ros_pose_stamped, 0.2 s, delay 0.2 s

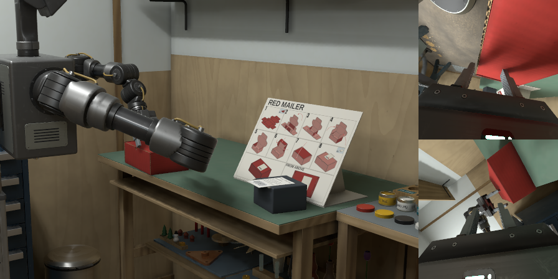R 497 -30 146, 26 96 -13, -36 -2 -93, 42. L 485 138 97, -1 -58 -81, 100 6 -6, 58. Base. Camera -406 -1869 530, 49 85 -19, 87 -50 0
right_pose: {position: {x: 0.4967, y: -0.0299, z: 0.1464}, orientation: {x: -0.714, y: 0.229, z: 0.027, w: 0.661}}
right_gripper: {position: 0.0423}
left_pose: {position: {x: 0.4846, y: 0.1377, z: 0.0973}, orientation: {x: 0.648, y: 0.698, z: -0.229, w: 0.203}}
left_gripper: {position: 0.0582}
base: {forward: 0.0000, left: 0.0000, turn_left: 0.000}

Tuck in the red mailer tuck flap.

right_pose: {position: {x: 0.5070, y: -0.1235, z: 0.1385}, orientation: {x: -0.726, y: 0.288, z: -0.020, w: 0.624}}
right_gripper: {position: 0.0393}
left_pose: {position: {x: 0.5121, y: 0.1615, z: 0.1405}, orientation: {x: 0.672, y: 0.704, z: -0.174, w: 0.152}}
left_gripper: {position: 0.0182}
